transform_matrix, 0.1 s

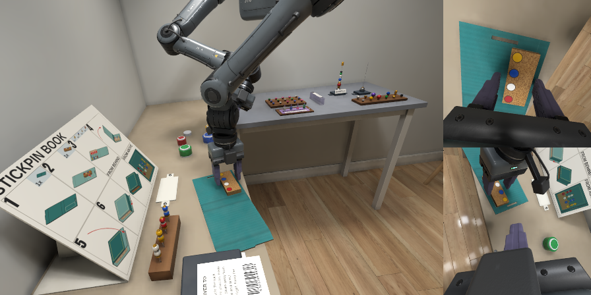R 319 71 147, 68 20 -71, 68 -54 50, 0. L 424 184 32, 1 -2 -100, -95 30 -2, 56. Base. Camera 748 651 453, -49 -73 -48, -80 59 -8
right matrix: 0.284 0.677 0.679 0.319 0.816 -0.542 0.198 0.071 0.502 0.498 -0.707 0.147; gripper: 0.000
left matrix: -0.302 -0.953 0.010 0.424 -0.953 0.302 -0.018 0.184 0.015 -0.015 -1.000 0.032; gripper: 0.056
base: 0.000 0.000 0.000

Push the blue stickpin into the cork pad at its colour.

right matrix: 0.284 0.677 0.679 0.320 0.816 -0.543 0.199 0.072 0.503 0.498 -0.706 0.147
left matrix: -0.181 -0.980 0.082 0.442 -0.970 0.164 -0.177 0.191 0.160 -0.111 -0.981 0.049; gripper: 0.026
